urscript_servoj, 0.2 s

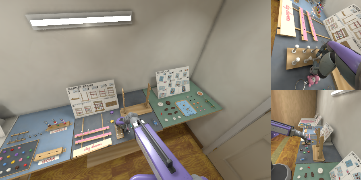R joints -25 71 23 35 -47 -63, 519 312 15, 0 0 -100, 35 94 0, 4, tips 17 31 104, 18 64 105, 7 36 87, -9 32 79, -18 32 71. Torso joints 689. Base. Camera 63 174 877, 74 2 -67, 2 -100 0
servoj([-0.4385, 1.2306, 0.023, 0.6043, -0.8218, -1.1064])
rq_move(243)
set_thumb([0.017, 0.031, 0.104])
set_index([0.018, 0.064, 0.105])
set_middle([0.007, 0.036, 0.087])
set_ring([-0.009, 0.032, 0.079])
set_little([-0.018, 0.032, 0.071])
set_torso([0.689])
set_base([0.000, 0.000, 0.0000])

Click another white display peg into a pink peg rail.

rq_move(255)
set_thumb([0.018, 0.035, 0.104])
set_index([0.019, 0.059, 0.104])
set_middle([0.006, 0.036, 0.086])
set_ring([-0.009, 0.031, 0.078])
